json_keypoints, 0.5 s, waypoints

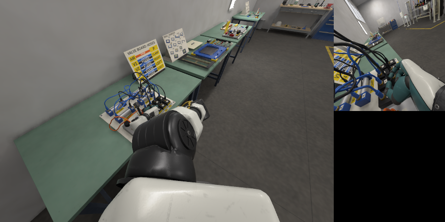R 160 -618 94, 37 -80 -47, -90 -43 0, 1, tips 18 35 105, 19 57 108, 7 45 63, -10 43 56, -22 41 51. Base. Head -85 49. Camera -4 -84 680, 6 -65 -76, -100 -9 0
{"arm": {"points": [115.4, -521.9, 150.4, 169.7, -613.4, 94.0, 151.0, -622.2, 94.1], "thumb": [17.7, 34.8, 105.4], "index": [18.7, 56.5, 107.6], "middle": [6.5, 44.5, 62.8], "ring": [-10.3, 42.7, 55.5], "little": [-22.2, 41.4, 50.5]}, "base": [0.0, 0.0, 0.000], "head": [-1.482, 0.853]}

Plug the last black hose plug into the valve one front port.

{"arm": {"points": [115.3, -520.9, 146.4, 169.5, -612.5, 90.1, 151.2, -621.1, 90.1], "thumb": [21.3, 54.1, 96.1], "index": [23.5, 35.8, 90.7], "middle": [6.5, 44.6, 62.7], "ring": [-10.4, 42.9, 55.4], "little": [-21.9, 41.4, 50.4]}}
